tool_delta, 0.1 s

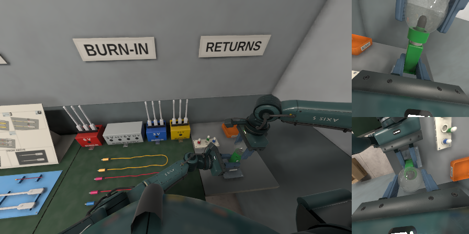R 261 430 281, 0 100 0, -3 0 100, 55. L 264 517 281, 98 14 11, 11 0 -99, 27. Base. Camera 593, 0 67 74, 100 0 0

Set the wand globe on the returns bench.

R500501499500500448496 L500500500500500500495
